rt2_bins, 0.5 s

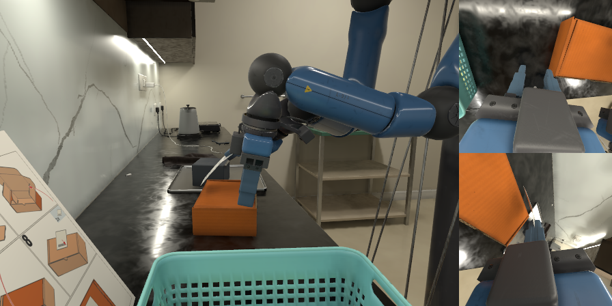R 552 -116 1024, 53 -66 -54, 56 -21 80, 0. L 582 75 980, 14 -16 -98, -36 -93 10, 40. Base. Camera 776 614 1167, -28 -94 -18, -96 29 -1

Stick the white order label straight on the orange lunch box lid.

0 114 133 101 129 129 128 255 128 128 128 128 128 128 146 128 128 128
